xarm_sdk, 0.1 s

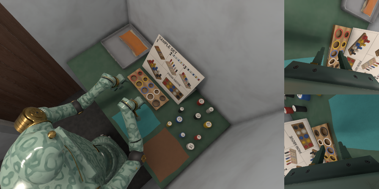R 535 10 134, 49 -7 -87, -86 11 -49, 44. L 555 200 134, 49 -5 -87, 86 -11 50, 44. Base. Camera 337 -216 1164, 23 25 -94, 72 -69 -1
right.set_servo_cartesian([534.7, 9.6, 133.6, -150.6, -0.6, -97.4])
right.set_gripper_position(339)
left.set_servo_cartesian([555.0, 200.0, 134.1, 150.3, -0.9, 83.0])
left.set_gripper_position(339)
base.move(0.0, 0.0, 0.0)

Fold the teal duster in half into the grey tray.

right.set_servo_cartesian([535.3, 10.7, 133.3, -150.7, -0.7, -97.4])
left.set_servo_cartesian([555.5, 201.0, 133.5, 150.3, -0.8, 83.0])
base.move(-2.1, -3.5, 0.0)
